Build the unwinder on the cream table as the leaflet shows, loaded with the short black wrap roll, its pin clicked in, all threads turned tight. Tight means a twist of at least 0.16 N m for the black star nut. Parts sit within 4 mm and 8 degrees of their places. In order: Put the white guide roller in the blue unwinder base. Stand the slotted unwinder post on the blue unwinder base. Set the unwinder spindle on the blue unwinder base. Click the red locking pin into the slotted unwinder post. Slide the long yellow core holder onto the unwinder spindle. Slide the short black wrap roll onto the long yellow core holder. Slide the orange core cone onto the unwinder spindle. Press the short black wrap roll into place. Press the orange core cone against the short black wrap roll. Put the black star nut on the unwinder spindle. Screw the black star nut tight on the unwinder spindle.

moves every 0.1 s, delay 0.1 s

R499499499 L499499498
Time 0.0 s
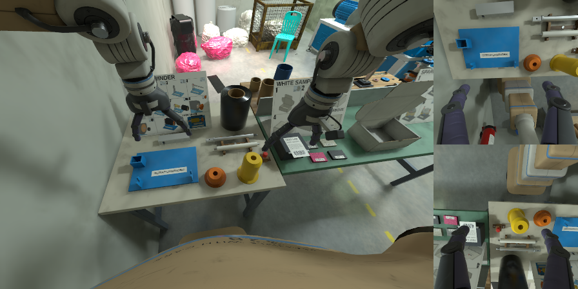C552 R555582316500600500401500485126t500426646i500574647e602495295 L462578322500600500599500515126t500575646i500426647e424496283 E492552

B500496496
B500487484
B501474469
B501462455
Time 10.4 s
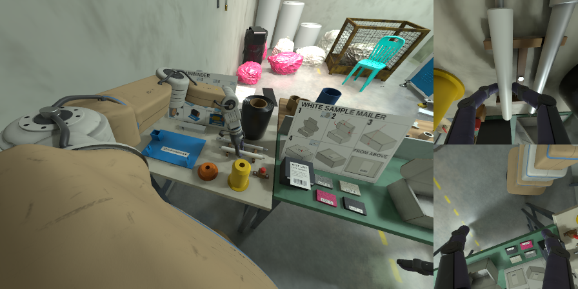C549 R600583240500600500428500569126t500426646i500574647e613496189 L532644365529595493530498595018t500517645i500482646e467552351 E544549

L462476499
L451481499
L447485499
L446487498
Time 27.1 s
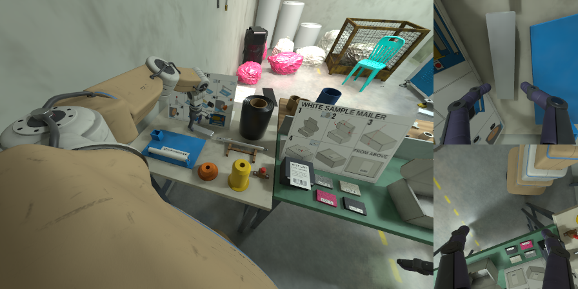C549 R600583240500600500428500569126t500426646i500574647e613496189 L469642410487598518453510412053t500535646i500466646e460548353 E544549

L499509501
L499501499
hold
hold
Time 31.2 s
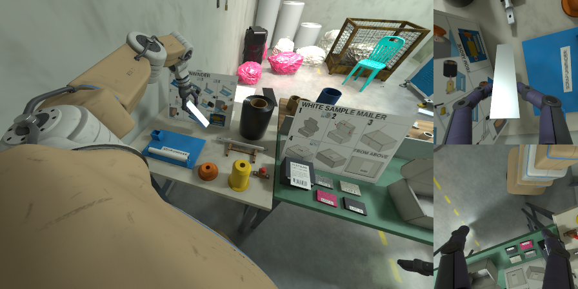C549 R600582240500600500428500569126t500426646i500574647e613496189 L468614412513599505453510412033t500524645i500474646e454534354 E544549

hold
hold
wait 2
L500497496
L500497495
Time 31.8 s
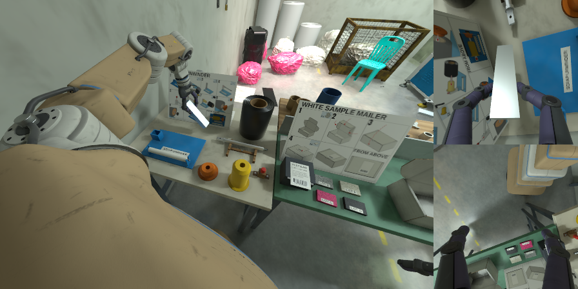C549 R600582240500600500428500569126t500426646i500574647e613496189 L468614412514599505453511412033t500524645i500474646e454534354 E544549

hold
hold
L499498496
L495502495503504500500
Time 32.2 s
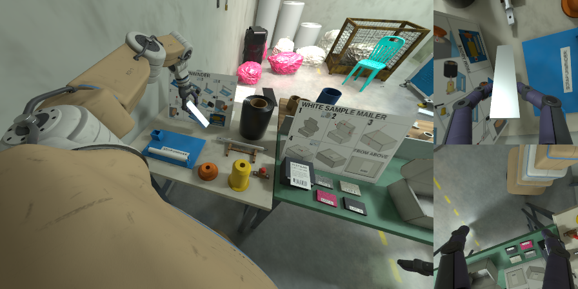C549 R600582240500600500428500569126t500426646i500574647e613496189 L469614412514599505453511412033t500524645i500474646e453534354 E544549

L491506494506509500500
L486506494508513500500
L484504494510515500500
L483500495511516500500
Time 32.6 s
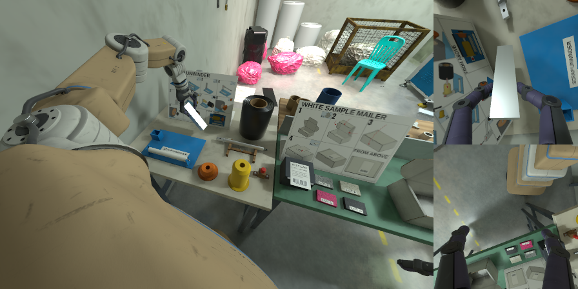C550 R600582240500600500428500569126t500426646i500574647e613496189 L465617411514599510444516419033t500524645i500474646e441533353 E544549

L483495496511516500500
L481491497511517501500
L480487498511517502500
L478484498511516503500
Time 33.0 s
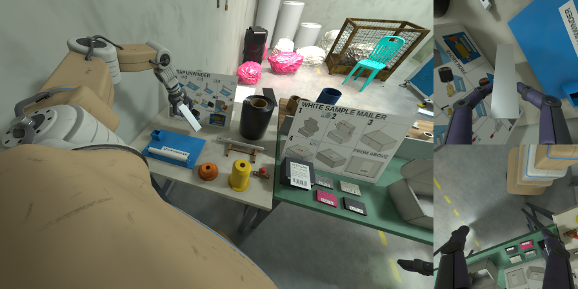C549 R601582240500600500428500569126t500426646i500574647e614496189 L458617410516596522426527438033t500524645i500474646e424534348 E544549

L478482498511516503500
L477480498511516503500
L477480497511515504500
L477480495511515504500
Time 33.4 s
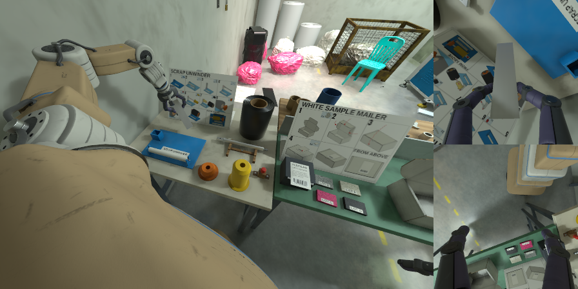C549 R601582240500600500428500569126t500426646i500574647e614496189 L449611411518592534413531462033t500524645i500474646e411535340 E544549

L477480494511515505500
L475481492511515505500
L475483491511515505500e479517476
L474487488511515506500
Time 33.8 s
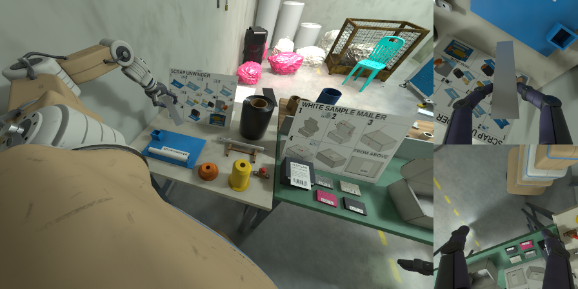C549 R601582240500600500428500569126t500426646i500574647e614496189 L439604409520587544405528487033t500524645i500474646e400540331 E544549

L474490485512515507500
L473495481512514507500
L473499478512514507500
L474505475512513507500e484522458
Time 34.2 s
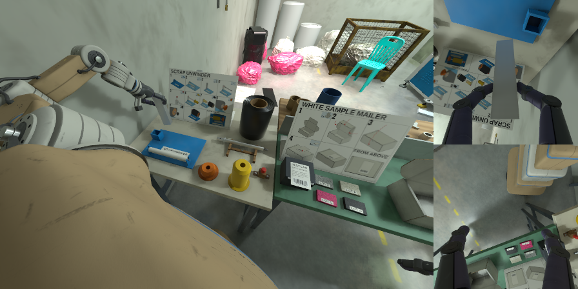C549 R601583240500600500428500569126t500426646i500574647e614496189 L428601404522581554403519512033t500524645i500474646e391548318 E544549

L475510474511512507500e487523455
L480511477509510506500
L485509482506507505500
L492504489504504502500
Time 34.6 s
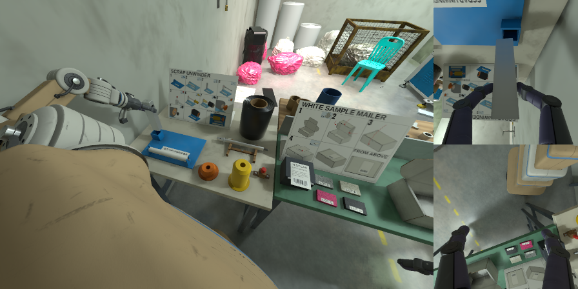C549 R601582240500600500428500569126t500426646i500574647e614496189 L418605395524575562405506530033t500524645i500474646e385557300 E544549

L497500494502502501500
hold
L500497498
hold
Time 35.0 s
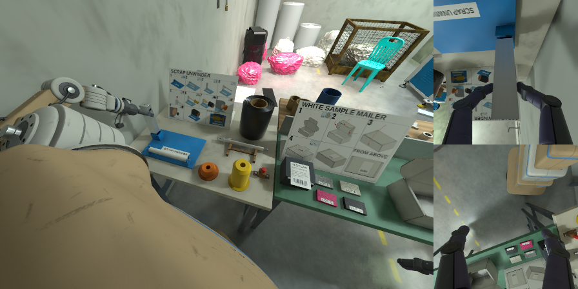C549 R601583240500600500428500569126t500426646i500574647e614496189 L416607392525573563406502534033t500524645i500474646e385558296 E544549

hold
hold
hold
L500497500
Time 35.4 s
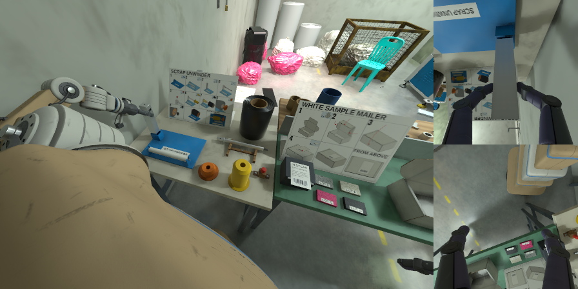C549 R601582240500600500428500569126t500426646i500574647e614496189 L416607392525573563406502534033t500524645i500474646e385558296 E544549

hold
hold
hold
L500497498503500499500
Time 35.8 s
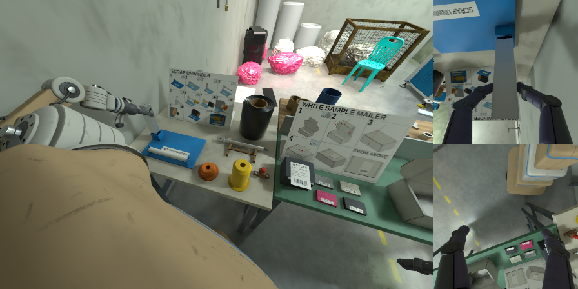C549 R601582240500600500428500569126t500426646i500574647e614496189 L416607393525573563406502534033t500524645i500474646e385558296 E544549

L500497498505500499500
L500497498505500499500
L500496498505500499500
hold
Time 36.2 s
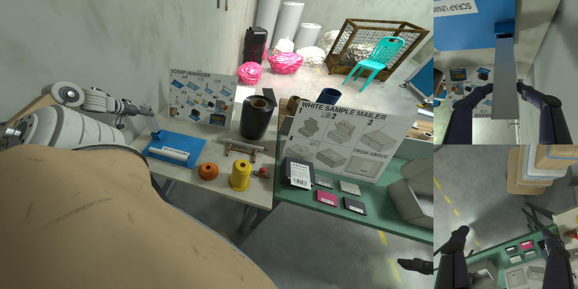C549 R601582240500600500428500569126t500426646i500574647e614496189 L416607393526570567406501535033t500524645i500474646e385560293 E544549

hold
hold
hold
L500497498501500500500
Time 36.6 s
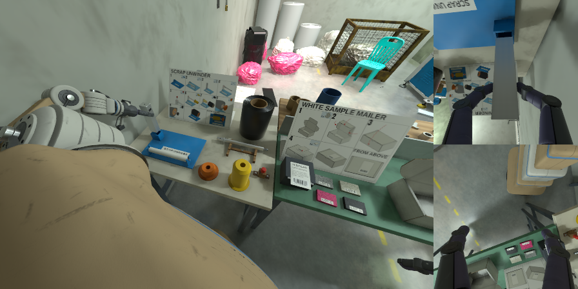C549 R601582240500600500428500569126t500426646i500574647e614496189 L416607393526568569406501535033t500524645i500474646e385561292 E544549

hold
hold
hold
L500502498
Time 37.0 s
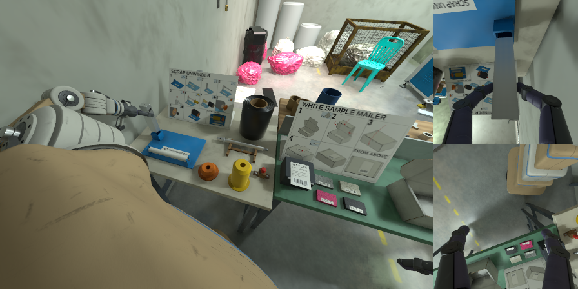C549 R601582240500600500428500569126t500426646i500574647e614496189 L416607393526568569406501535033t500524645i500474646e385562291 E544549

L500508497
L499509497
L499508497
L500510498
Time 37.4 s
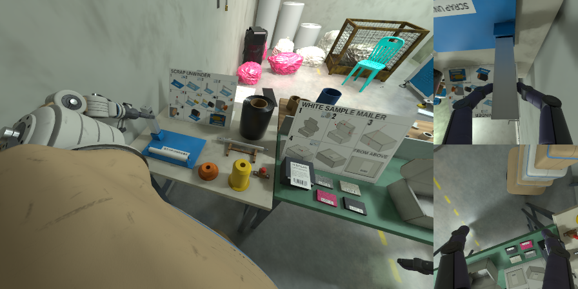C549 R601582240500600500428500569126t500426646i500574647e614496189 L416610393526568569406501535033t500524645i500474646e385563291 E544549

L500515498e505511500
L500515498
L500515498
L500512498
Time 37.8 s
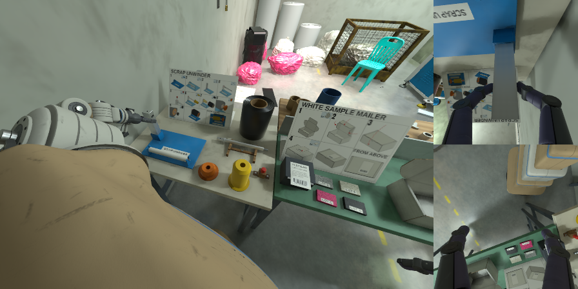C549 R601583240500600500428500569126t500426646i500574647e614496190 L416617393526568569406501535033t500524645i500474646e387567290 E544549

L500508498
L500503498
hold
hold
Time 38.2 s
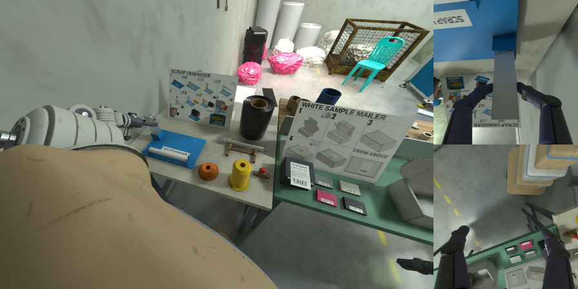C549 R601583240500600500428500569126t500426646i500574647e614496190 L416621393526567569406501535033t500524645i500474646e388569290 E544549

hold
hold
Rt500512500i500488500 L500499499t500486495i500521493
Lt500500501i500501500
Rt500511499i500489499 L500498499t500502500i500498500
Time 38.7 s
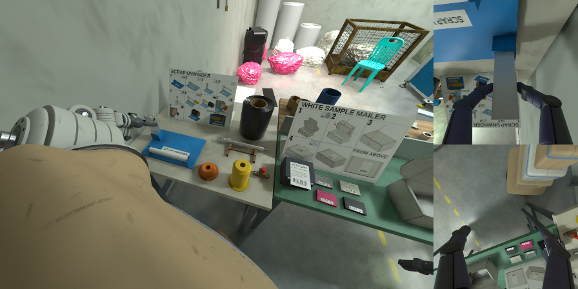C549 R601583240500600500428500569119t500432647i500567647e614496190 L416622393526567569406501535034t500525645i500474646e388569290 E544549

Rt500507499i500490499 L500496498t500504500i500496500
Rt500506500i500489500 L498486493t500508499i500492500
Rt500506500i500488500 L496474488t500509500i500492500
Rt500506500i500488500 L495465483t500506500i500495500
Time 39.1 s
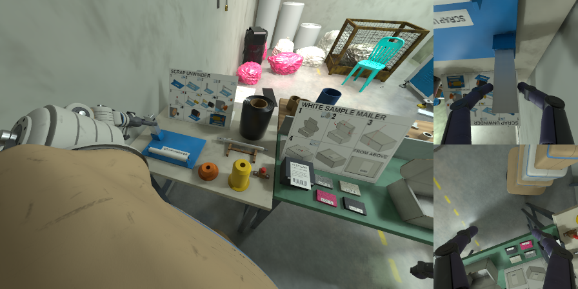C549 R601583240500600500428500569095t500443646i500554647e614496190 L415618391526568569406501534047t500531646i500468646e387568289 E544549

Rt500507500i500488500 L497463482500500499500i500499500e493486488
Rt500507500i500488500 L508464482497502495500e494486494
Rt500508500i500488500 L521466482495504491500e495485501
Rt500508500i500488500 L534470482492505488500e496486507
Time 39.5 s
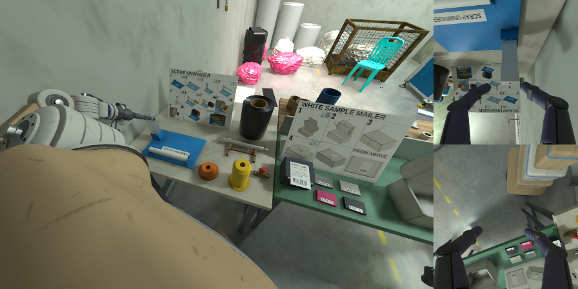C549 R601583240500600500428500569072t500451646i500540647e614496190 L417603384530568567407505536053t500535646i500466646e384561285 E544549

Rt500508500i500489500 L543473482491506486500e498490513
Rt500508500i500495500 L547476483490507485500
Rt500511500i500495500 L548478484490507485500
Rt500512500 L550480485490507485500
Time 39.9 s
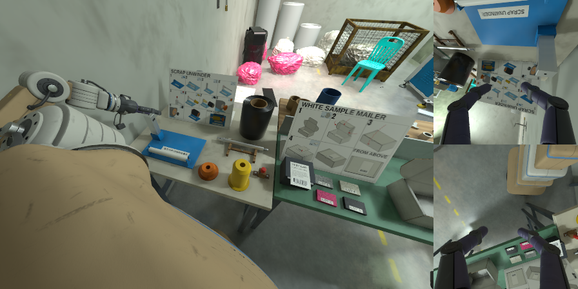C549 R601583240500600500428500569052t500461646i500529647e614496190 L435593377548568556413528541053t500535646i500466646e383557288 E544549

Rt500502500i500496499 L550483486490507485500e504500523
Rt500509498i500483495 L552485487490507486500e506502525
Rt500503499i500496499 L553488487490507487500e507501527
Rt500513497i500486496 L554490488491506490500e508499528
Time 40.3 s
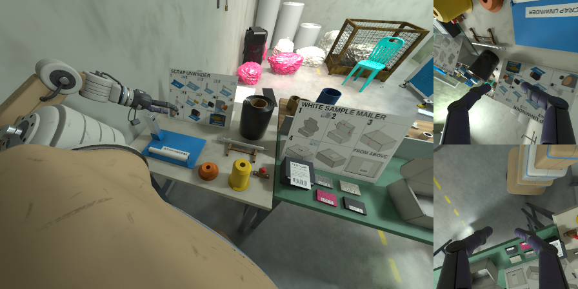C549 R601583240500600500428500569032t500471645i500519644e614496190 L456587372565564541424550542053t500535646i500466646e384556297 E544549

Rt500501501i500509502 L553493488492505492500e509497529
Ri500509502 L554494488493504494500e511493532
L554497487494504496500e513489535
Rt500498501 L553498486496503499500e516483538
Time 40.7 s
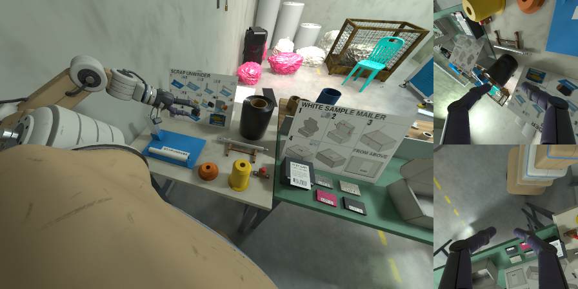C549 R601583240500600500428500569033t500474646i500524646e614496190 L479585367574561529433562540053t500535646i500466646e388555310 E544549

L553500485497501502500e521475543
L553501484498500505500e530466549
L553502483499500507500
L554502481501498509500
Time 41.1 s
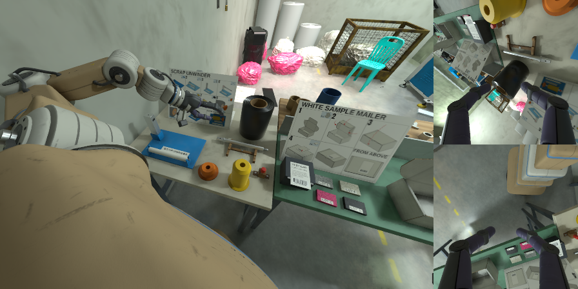C549 R601583240500600500428500569037t500473646i500526646e614496190 L501586362571566525430561538053t500535646i500466646e397545327 E544549

L554503478501497511500
L553502476502497512500
L551502475503496513500e607444522
L551501474503495514500
